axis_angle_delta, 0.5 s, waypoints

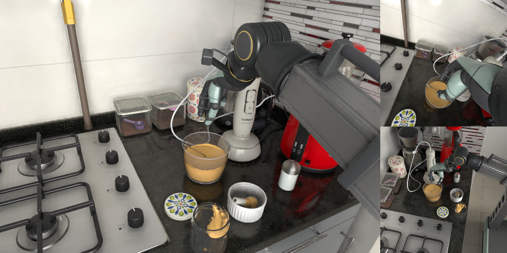R 50 -734 201, 21 -8 -97, -34 -94 0, 26, tips 15 26 124, 24 67 125, 7 67 125, -10 40 66. Camera 341 -259 493, -40 -77 -50, -90 44 4

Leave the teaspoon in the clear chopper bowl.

position: 1.5 2.6 1.9; rotation: 0.36 0.93 -0.01 7.6; gripper: 2.6; thumb: 0.0 0.1 0.1; index: 0.0 0.0 0.0; middle: 0.0 0.0 0.0; ring: 0.0 0.0 -0.1
